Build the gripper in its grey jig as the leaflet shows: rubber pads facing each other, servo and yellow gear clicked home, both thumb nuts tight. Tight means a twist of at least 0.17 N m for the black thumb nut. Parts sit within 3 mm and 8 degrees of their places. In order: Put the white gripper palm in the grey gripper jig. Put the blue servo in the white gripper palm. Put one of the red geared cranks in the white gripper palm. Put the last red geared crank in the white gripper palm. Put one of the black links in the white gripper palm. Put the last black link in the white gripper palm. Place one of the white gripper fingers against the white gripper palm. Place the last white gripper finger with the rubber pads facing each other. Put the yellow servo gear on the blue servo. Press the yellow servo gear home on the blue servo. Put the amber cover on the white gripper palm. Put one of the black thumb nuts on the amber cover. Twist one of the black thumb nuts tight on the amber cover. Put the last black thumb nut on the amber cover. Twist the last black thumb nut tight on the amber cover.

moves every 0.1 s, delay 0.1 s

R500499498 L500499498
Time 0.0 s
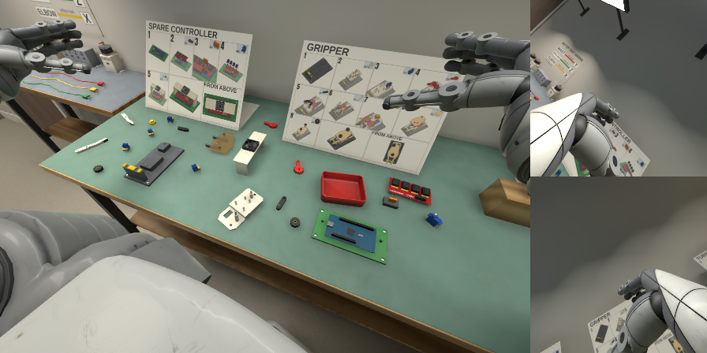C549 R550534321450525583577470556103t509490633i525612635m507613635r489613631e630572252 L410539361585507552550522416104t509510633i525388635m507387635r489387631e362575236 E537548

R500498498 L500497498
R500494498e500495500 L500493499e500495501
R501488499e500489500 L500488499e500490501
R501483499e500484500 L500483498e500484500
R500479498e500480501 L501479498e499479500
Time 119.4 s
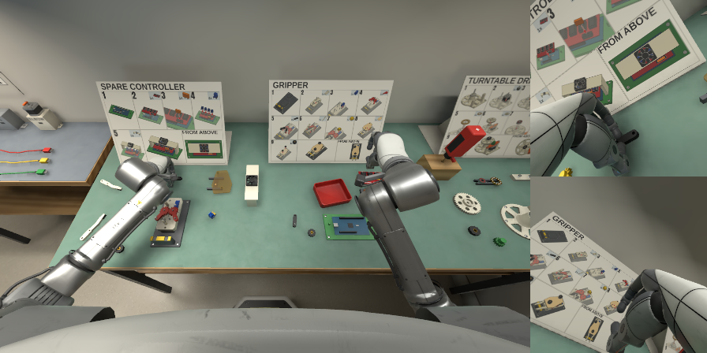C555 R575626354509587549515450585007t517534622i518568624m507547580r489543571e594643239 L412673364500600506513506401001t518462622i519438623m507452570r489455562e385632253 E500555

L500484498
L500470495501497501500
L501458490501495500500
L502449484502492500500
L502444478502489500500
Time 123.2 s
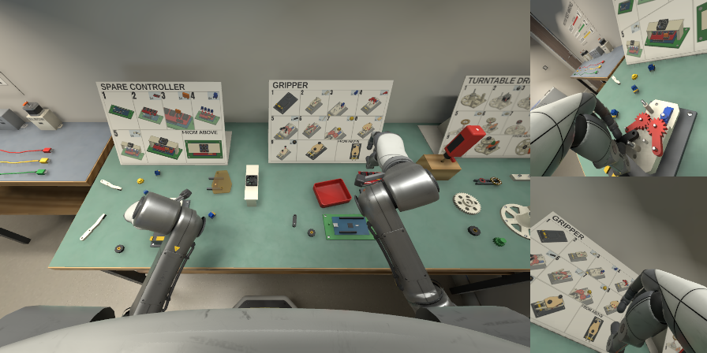C555 R575626354509587549515450585007t517534622i518568624m507547580r489543571e593643239 L415661314493600496587504452001t518462622i519438624m507452570r489455562e420648226 E500555

L499501500
hold
L499500499
L499501497
L500501497
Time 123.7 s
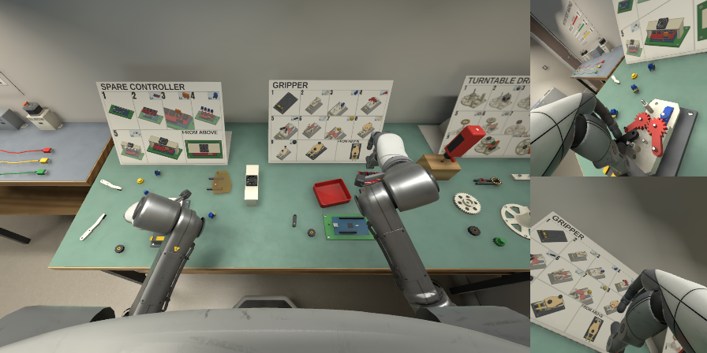C555 R575626354509587549515450585007t517534622i518568624m507547580r489543571e593643239 L414661313493600496587504452001t518462622i519438624m507452570r489455562e420648226 E500555

L501500498
L501500499
L501500499
L501501500
hold
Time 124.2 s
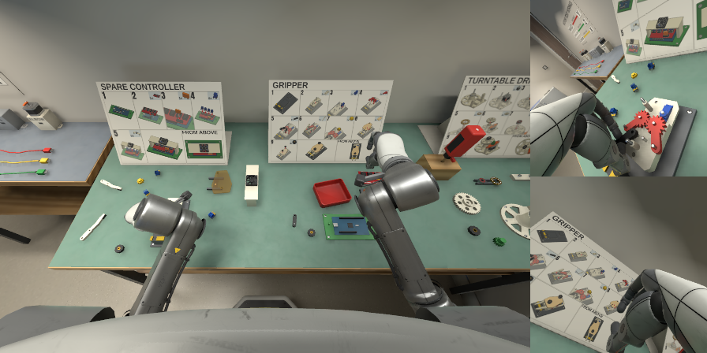C555 R575626354509587549515450585007t517534622i518568624m507547580r489543571e593643239 L415662313493600496587504452001t518462622i519438624m507452570r489455562e420648225 E500555

L499500500
L498500500
L499502500502500498500
L500503499504500497500
L500502498504500498500
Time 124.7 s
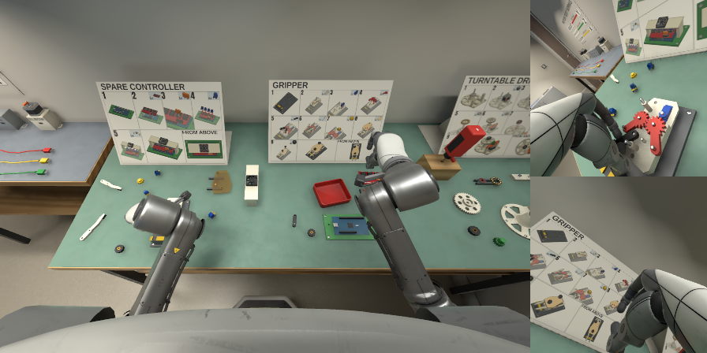C555 R575626354509587549515450585007t517534622i518568624m507547580r489543571e593643239 L415663314495600498587503452001t518462622i519438624m507452570r489455562e420647224 E500555

L500502498
hold
hold
hold
hold
Lt500496499i500503499m500500499r500499500
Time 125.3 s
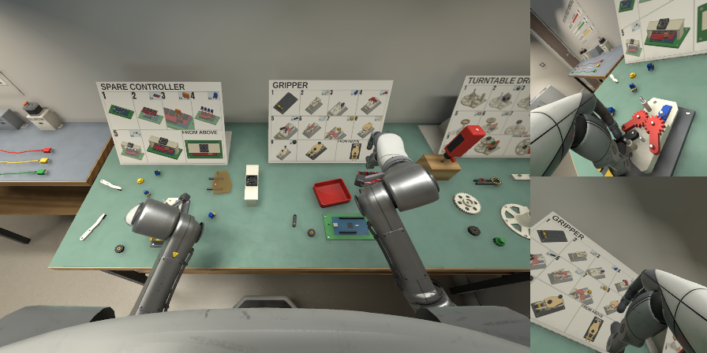C555 R575626354509587549515450585007t517534622i518568624m507547580r489543571e593643239 L415663314496600500587504452001t518462622i519438624m507452570r489455562e420647222 E500555

Lt500499500i500501500m500500499r500499500
Lt500501500i500499500m500500501r500501500
Lm500500501r500501500
Lt500501500
Lt500501500i500499500
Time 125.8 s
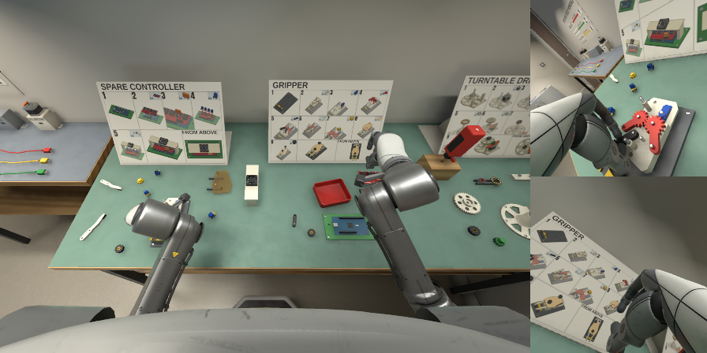C555 R575626354509587549515450585007t517534622i518568624m507547580r489543571e593643239 L415663314496600500587504452002t517463622i519437624m507452571r489455562e420647222 E500555

Lt500503500i500497500
hold
Lt500501500m500501503r500500503
Li499499500m500501506r500501506
Lm500500506r500501506
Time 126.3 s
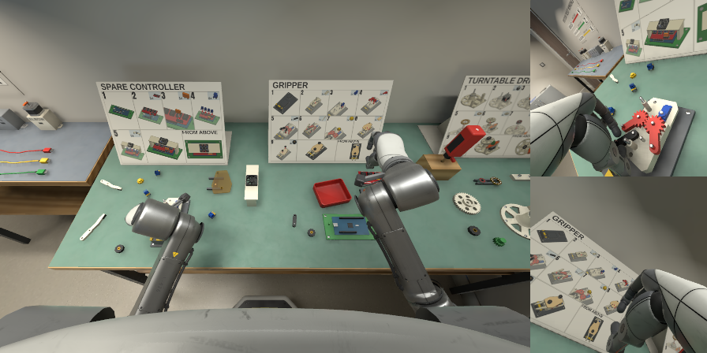C555 R575626354509587549515450585007t517534622i518568624m507547580r489543571e593643239 L415663314496600500587504452006t517466622i519434624m507452571r489455563e420647222 E500555

Lm500500506r500501505
L500498499m500500502r500500503
L500492499m500500502r500500503
L499483499m500500502
L499475498e496501514
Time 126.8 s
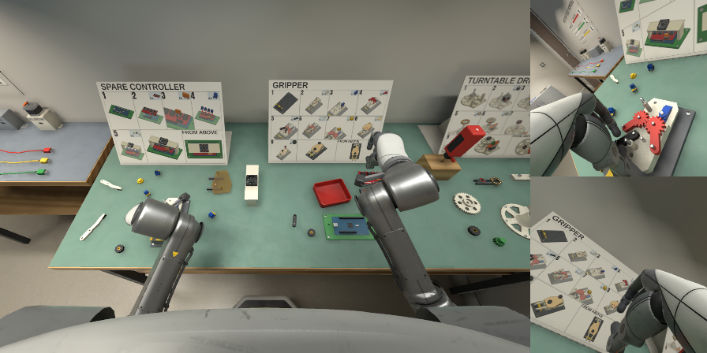C555 R575626354509587549515450585007t517534622i518568624m507547580r489543571e594643239 L415661314496600500588504452006t517465622i518433624m507453579r489456571e420648224 E500555

L498471497e495501516
L497476495e496500512
L496485493
L497493494
L499497497
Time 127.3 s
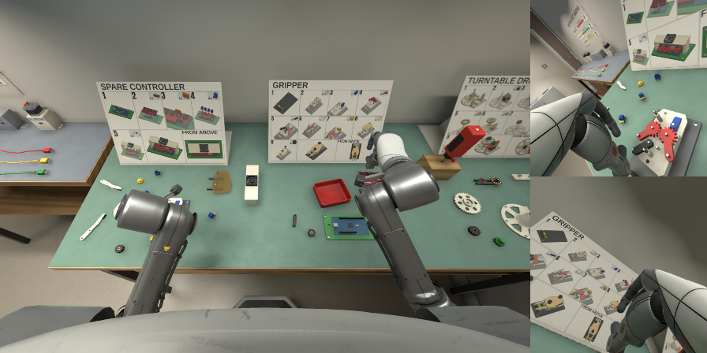C555 R575626354509587549515450585007t517534622i518568624m507547580r489543571e593643239 L413651312496600500587504452006t517465622i518433624m507453580r489456571e419648228 E500555

hold
hold
L501496506501505502500e504501504
L503490514503510504500e506502507
L506482525506516507500e505502512
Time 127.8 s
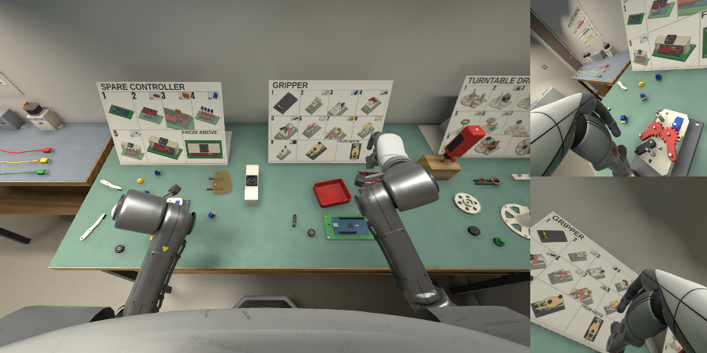C555 R575626354509587549515450585007t517534622i518568624m507547580r489543571e594643239 L414650312495600500586505450006t517465622i518433624m507453580r489456571e419648228 E500555

L508476534509521509500e498500515
L509470541511526509500
L509467545513529509500
L509472546514530509500
L508478546515531507500
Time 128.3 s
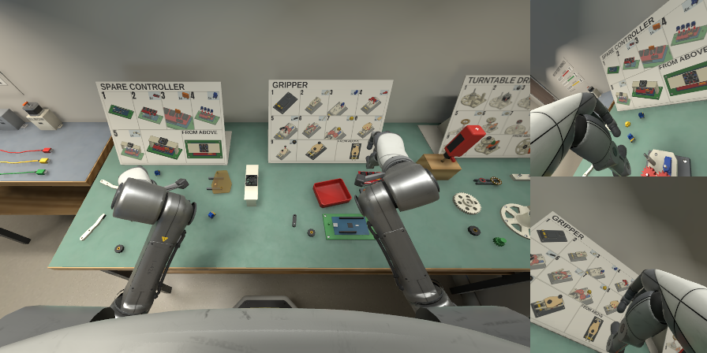C555 R575626354509587549515450585007t517534622i518568624m507547580r489543571e593643239 L418635334483596523554528421006t517465622i518433624m507453580r489456571e410646239 E500555

L507482541515528505500e457484502
L505484532513522503500e463484501
L504487523510516501500
L503491515507511500500
L501495507504506500500
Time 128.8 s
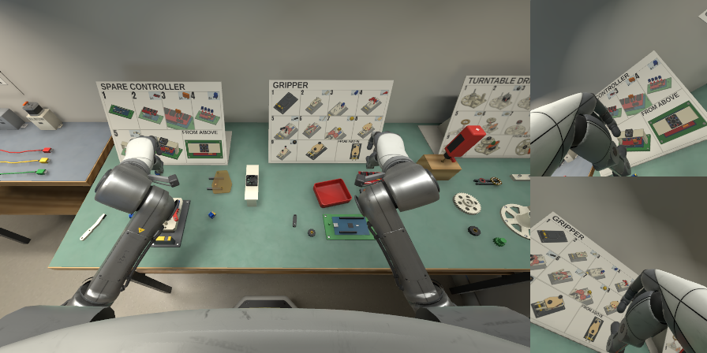C555 R575626354509587549515450585007t517534622i518568624m507547580r489543571e594643239 L421627352489588546519547414006t517465622i518433624m507453580r489456571e396640241 E500555

hold
hold
hold
B499501499
B498506498
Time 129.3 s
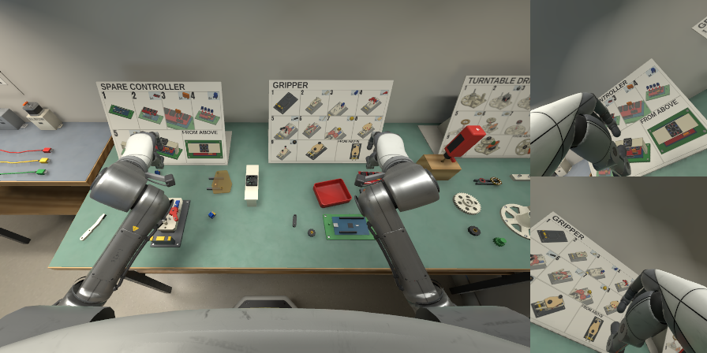C555 R575626354509587549515450585007t517534622i518568624m507547580r489543571e594643239 L421626355491587549514550414006t517465622i518433624m507453580r489456571e393639241 E500555

L500499499 B495513496
B492520493
B489526490
B487533488
B485539486
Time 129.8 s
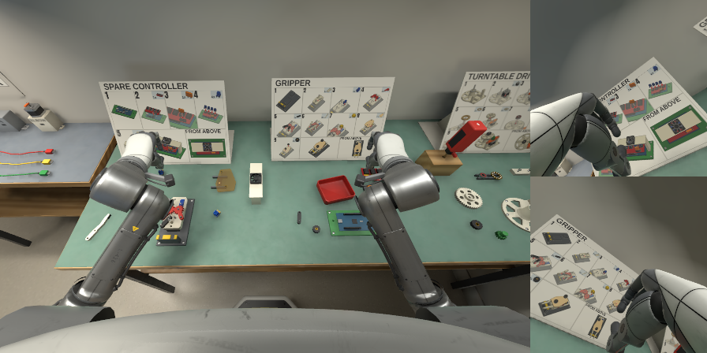C555 R575626354509587549515450585007t517534622i518568624m507547580r489543571e593643239 L421626354491587549514550414006t517465622i518433624m507453580r489456571e393639240 E500555

B483545483
B480550481
B478554480
B477559479
B476562477
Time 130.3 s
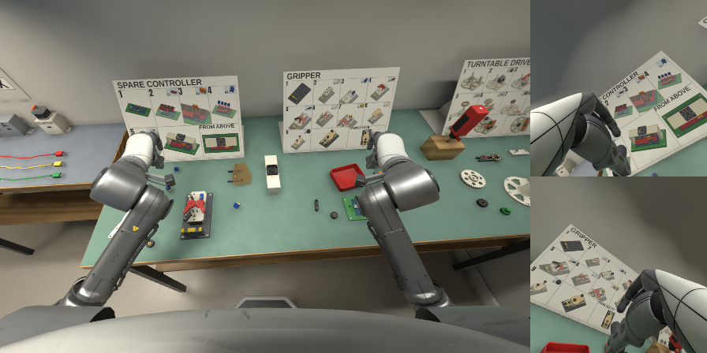C555 R575626354509587549515450585007t517534622i518568624m507547580r489543571e593643238 L421626354491587549514550414006t517465622i518433624m507453580r489456571e393639240 E500555

B475565476
B474567475
B474569475
B473570474
B473570475
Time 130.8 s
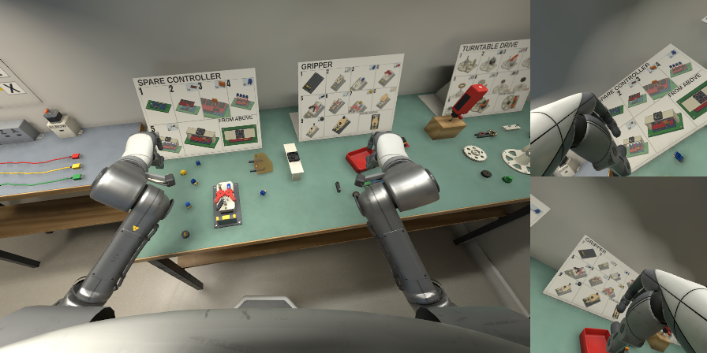C555 R575626354509587549515450585007t517534622i518568624m507547580r489543571e590643237 L421626355491587549514550415006t517465622i518433624m507453580r489456571e390639240 E500555

B473569475
B474568475
B475566475
B476564476
B477560478
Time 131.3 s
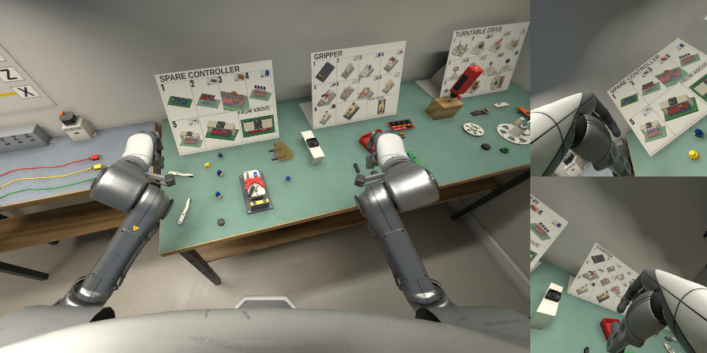C555 R575626354509586549515450585007t517534622i518568624m507547580r489543571e591643237 L422626355491587549514550415006t517465622i518433624m507453580r489456571e391639241 E500555

B478556480
B479552481
B481546483
B484541485
B487535487
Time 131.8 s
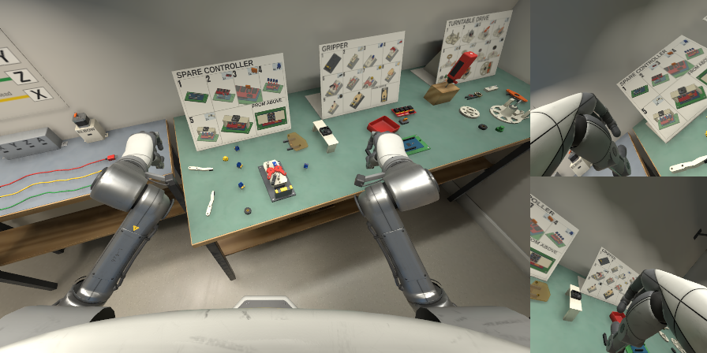C555 R575626354509586549515450585007t517534622i518568624m507547580r489543571e592643238 L422626355492587549514550415006t517465622i518433624m507453580r489456571e392639241 E500555

B489528489
B491521492
B494515495
B497508497
hold
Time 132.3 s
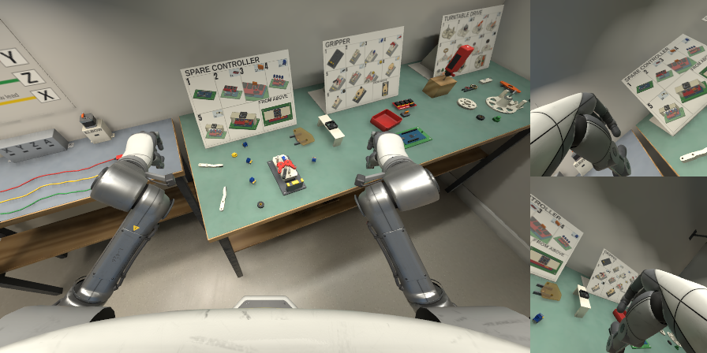C555 R575626354509586549515450585007t517534622i518568624m507547580r489543571e594643239 L422626355492587549514550415006t517465622i518433624m507453580r489456571e394639241 E500555

hold
hold
hold
hold
R504503504499504500500t500498500i500501500
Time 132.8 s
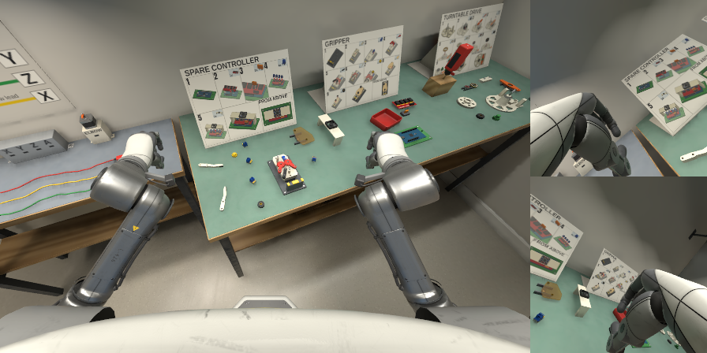C555 R575626354509587549515450585007t517534622i518568624m507547580r489543571e593643239 L421626355491587549514550414006t517465622i518433624m507453580r489456571e393639241 E500555

R510508512497510501500t500497500i500502500
R517513522494516502500
R524516530492522503500
R530517538491528504500
R534518542490532506500e472492563
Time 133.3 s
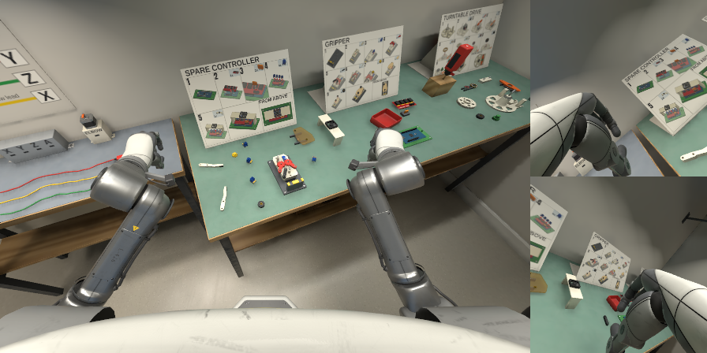C555 R582631362515590540534457584010t517532622i518570624m507547580r489543571e586644250 L421626355491587549514550415006t517465622i518433624m507453580r489456571e394639241 E500555

R535520543491533507500e476486563
R535524541494532507500e480482558
R533529538496530507500e483480551
R532532536497528507500e492476548
R532531535497527508500e497470550
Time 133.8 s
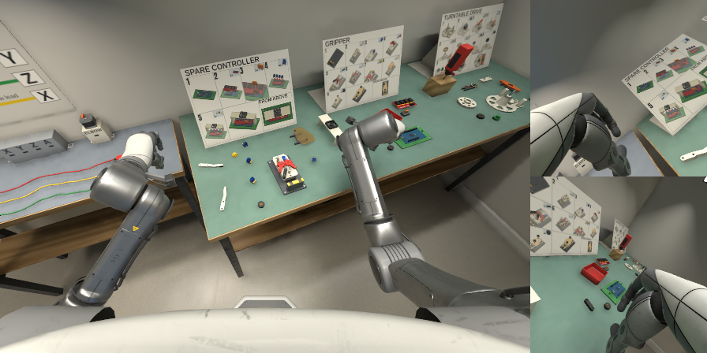C555 R600644382518597517579476556010t517532622i518570624m507547580r489543571e574637279 L422626354491587549514550414006t517465622i518433624m507453580r489456571e394639240 E500555

R532528534496526508500e497463554
R527523529495523508500
R521519522495518507500
R513515512497511504500
R506512503
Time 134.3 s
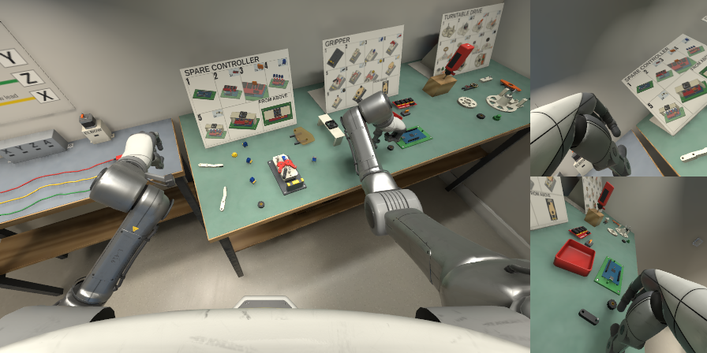C555 R614660399507600501598493517010t517532622i518570624m507547580r489543571e572616307 L422626354491587549514550414006t517465622i518433624m507453580r489456571e394639240 E500555

R502507499501501500500
hold
R500499499
hold
R500500500
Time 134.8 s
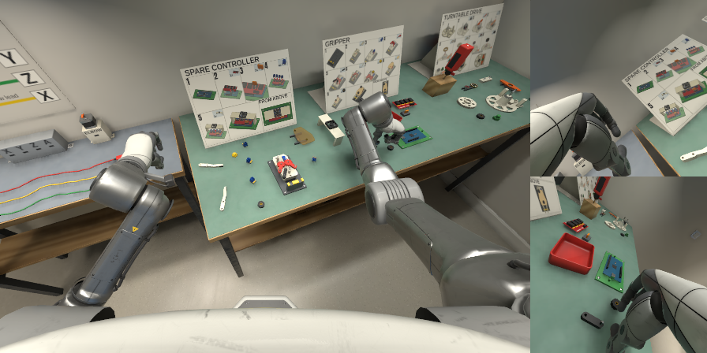C555 R615663399506600501599494515010t517532622i518570624m507547580r489543571e572616307 L421626354491587549514550415006t517465622i518433624m507453580r489456571e394639240 E500555

R499505505
R497512509
R497516508
R499517505
R500515501
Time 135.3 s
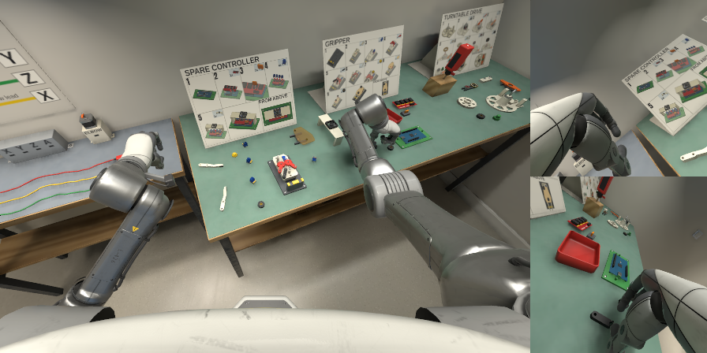C555 R614668403506600501599494515010t517532622i518570624m507547580r489543571e571612311 L422626354491587549514550415006t517465622i518433624m507453580r489456571e394639240 E500555

R500512499
R500507498
hold
hold
hold
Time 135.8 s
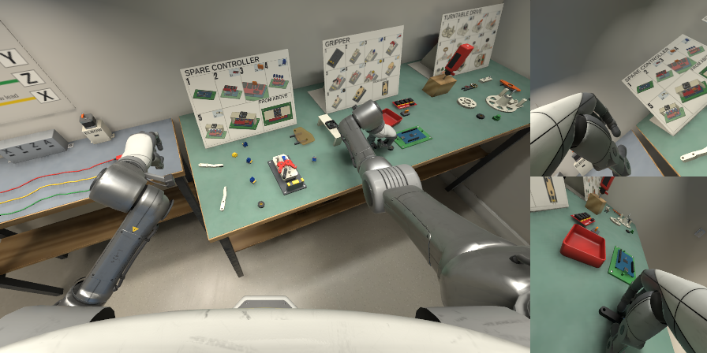C555 R614673404506600501599494515010t517532622i518570624m507547580r489543571e570611313 L422626354491587549514550415006t517465622i518433624m507453580r489456571e394639240 E500555

Rt500502500i500497500
Rt500504500i500495500
hold
Rt501504501i501495500
Rt501504501i501495500
hold
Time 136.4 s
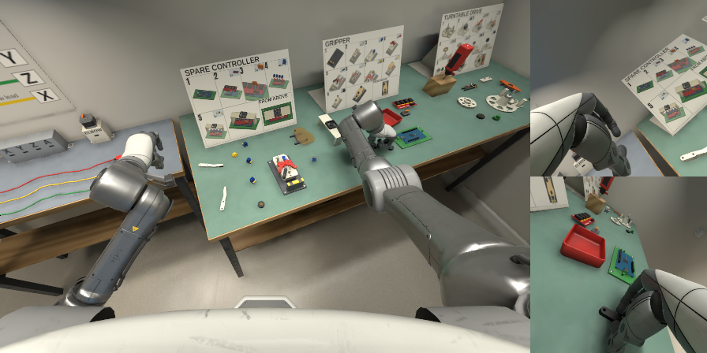C555 R614673404506600501599494515003t517536622i519565624m507547580r489543571e570611313 L422626354491587549514550415006t517465622i518433624m507453580r489456571e394639240 E500555

Rt501504500i500495500
Rt500501499i500498499
Rt500504498i500496497m500500498r500500498
Rt500504498i501496497m500500496r500500497
Rt500505499i501496498r500500497
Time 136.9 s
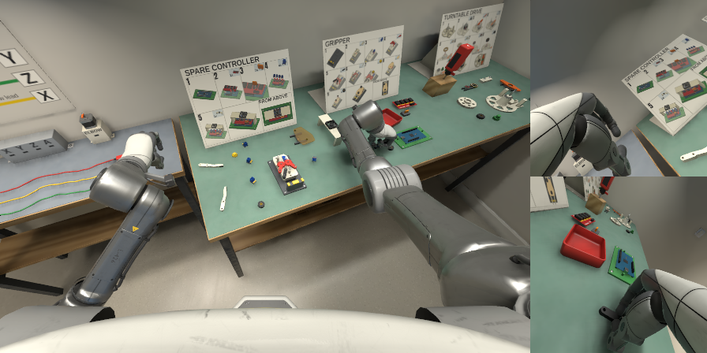C555 R614673404506600501599494515001t518538622i519562623m507547579r489543570e570611313 L422626354491587549514550414006t517465622i518433624m507453580r489456571e394639240 E500555

Rt500504499m500500497r500500497
Rt500504499m500500497r500500497
hold
Rt500504499m500500497r500500497
Rt500504499m500500497r500501497
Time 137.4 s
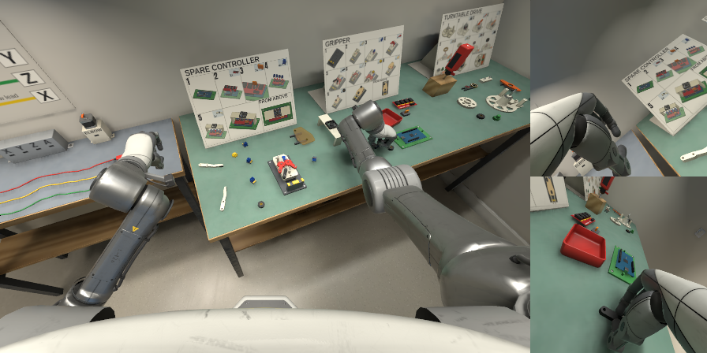C555 R614673404506600501599494515000t518538621i519562623m507547574r489543566e570611312 L422626354491587549514550415006t517465622i518433624m507453580r489456571e394639240 E500555

R500494498
R500485498t500504499m500501498r500501498
R491480495505498499500
R477479488513495497500t500504499m500501498r500501499
R465482479519493495500
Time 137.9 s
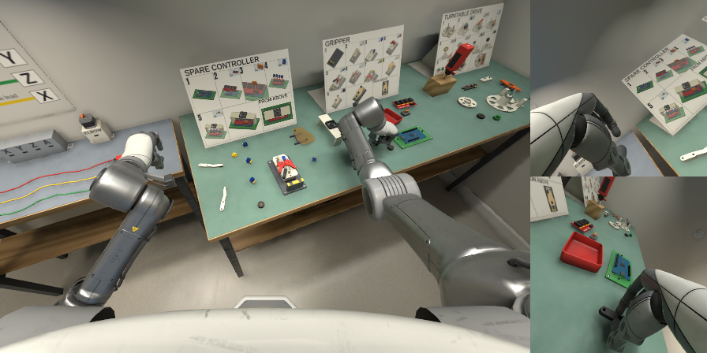C556 R610667402508599509598490518001t518538622i519562623m507548570r489545562e570620304 L421626354491587549514550414006t517465622i518433624m507453580r489456571e393638240 E500555

R455483473522491494500e501549439
R446485470522490494500e513539439
R443485470518489496500e519527449
R443485471513488498500e510519460
R443485472509488499500e502515469
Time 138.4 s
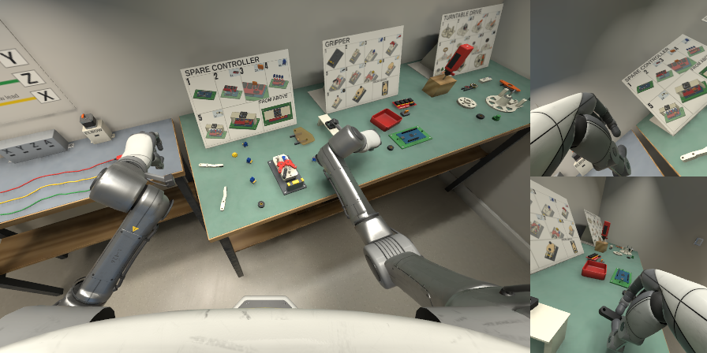C555 R586658391513590542593474527001t518538622i519562623m507548569r489545562e573637280 L422626354491587549514550415006t517465622i518433624m507453580r489456571e394639240 E500555

R442486473505488500500e503509479
R442489473499488501500e499505487
R443493474495487501500e494503494
R443496475490487500500e494499504
R444497476485488500500e487497512
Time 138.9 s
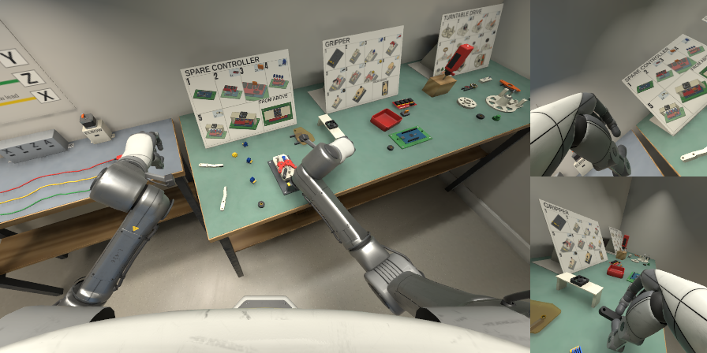C555 R556653377503589545585474546001t518538622i519562623m507548569r489545562e573642269 L422626355491587549514550415006t517465622i518433624m507453580r489456571e394639240 E500555

R445494478480489499500e474495520
R448492480477489498500e465493525
R453492483476490497500e464490528
R463495486478492497500
R479503492486496498500
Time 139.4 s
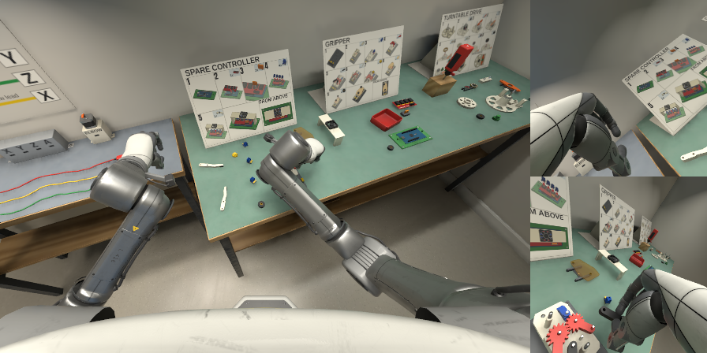C555 R529651365502600508573493568001t518538622i519562623m507548569r489545562e558639280 L422626354491587549514550414006t517465622i518433624m507453580r489456571e394639240 E500555

R492509496494498500500
R499507498
hold
hold
hold
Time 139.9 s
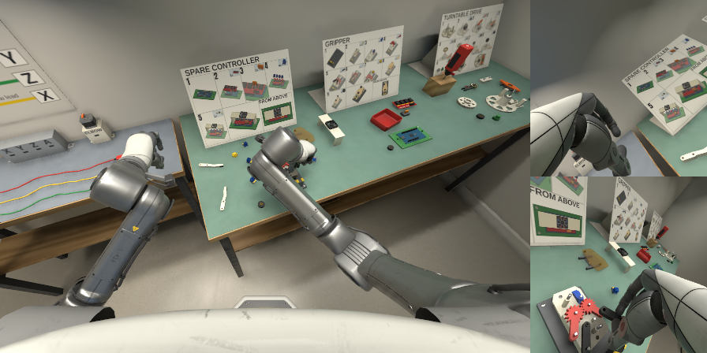C555 R526653364502600503572497570001t518538622i519562623m507548569r489545562e556638280 L422626354491587549514550415006t517465622i518433624m507453580r489456571e394639240 E500555

R501506500
R502512499
R502514499
R501511499
R501507499
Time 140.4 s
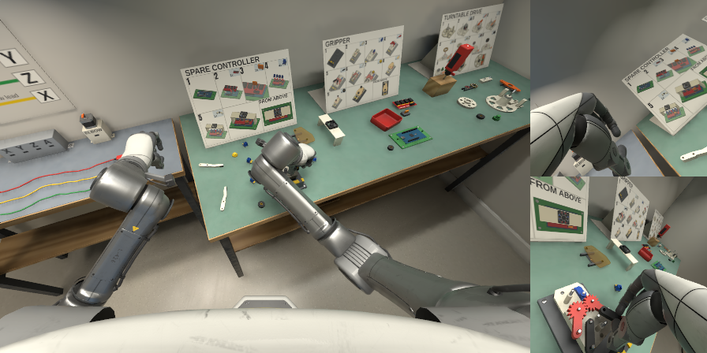C555 R526659364502600503572497570001t518538622i519562623m507548569r489545562e556639278 L422626354491587549514550415006t517465622i518433624m507453580r489456571e394639240 E500555

hold
hold
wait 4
R502499499
hold
hold
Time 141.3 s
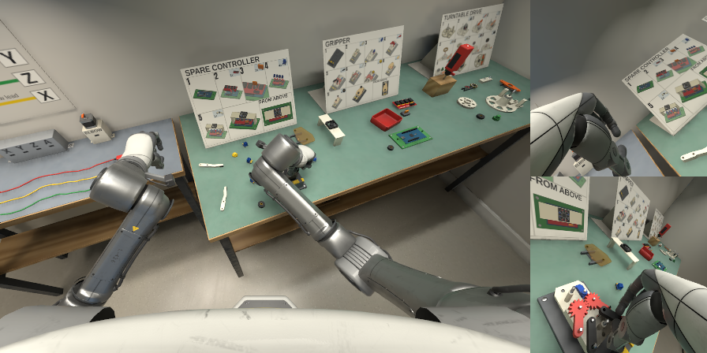C555 R527659364502600503572497570001t518538622i519562623m507548569r489545562e557640278 L422626354491587549514550414006t517465622i518433624m507453580r489456571e394639240 E500555

hold
R500499499497500497500
R499499500494500493500
R499499500494500494500
R500500500496500497500
R501502499498500499500
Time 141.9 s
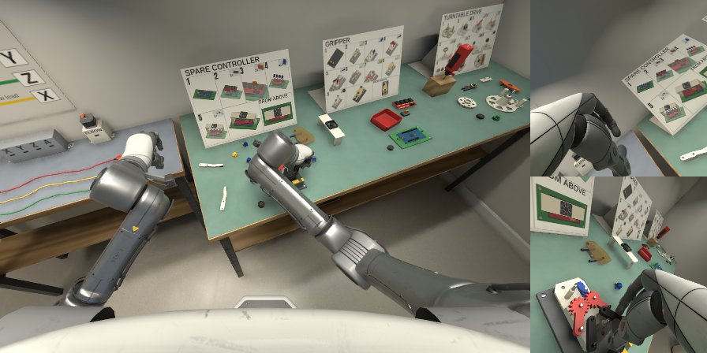C555 R527659364509600496571497570001t518538622i519562623m507548569r489545562e554638281 L422626354491587549514550414006t517465622i518433624m507453580r489456571e394639240 E500555

R501503498
R501502498
R502502499
hold
R502501500
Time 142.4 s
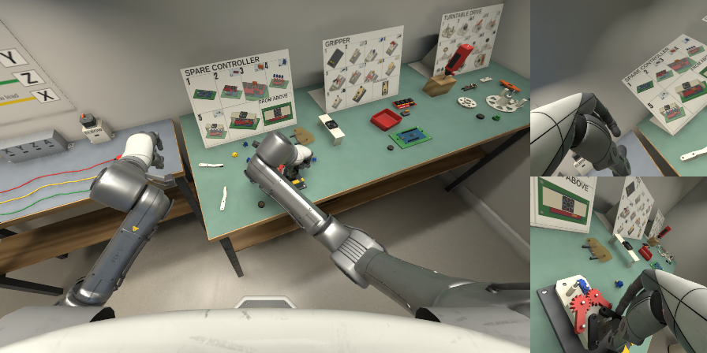C555 R527661364510599495571497570001t518538622i519562623m507548569r489545562e554638281 L422626354491587549514550415006t517465622i518433624m507453580r489456571e394639240 E500555

R502500499
R502500498
R501500497
hold
R500500498
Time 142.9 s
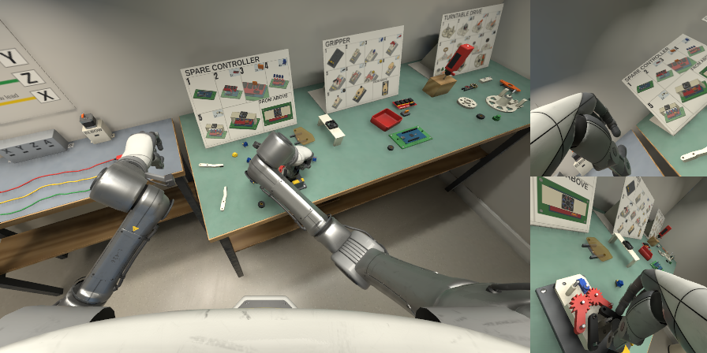C555 R527661364510599495571497570001t518538622i519562623m507548569r489545562e554638281 L422626354491587549514550414006t517465622i518433624m507453580r489456571e394639240 E500555

R500500499
R500500499
R500500500
R501500500
R502500501
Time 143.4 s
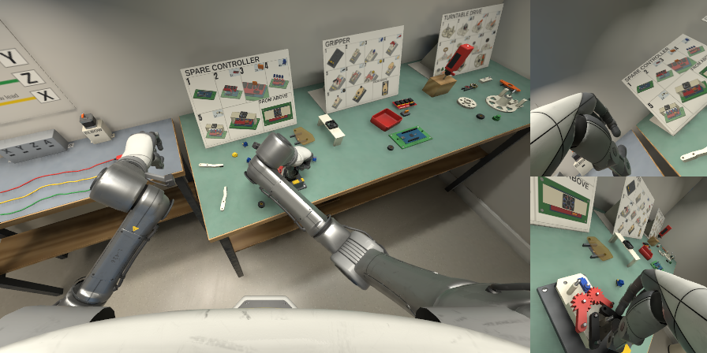C555 R527662364510599495571497570001t518538622i519562623m507548569r489545562e554638281 L422626354491587549514550415006t517465622i518433624m507453580r489456571e394639240 E500555

R502501500502500502500
R501502498504500503500
R501503498503500503500e506502496
R501502499
hold
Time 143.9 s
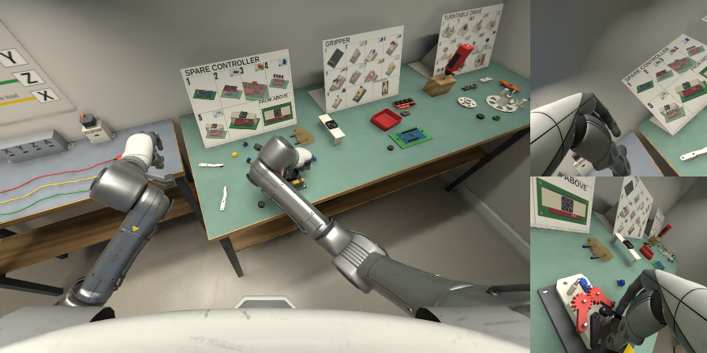C555 R527663364507600498571497570001t518538622i519562623m507548569r489545562e556639279 L422626354491587549514550415006t517465622i518433624m507453580r489456571e394639240 E500555

R500500499
hold
hold
hold
Rt500504499i500498500
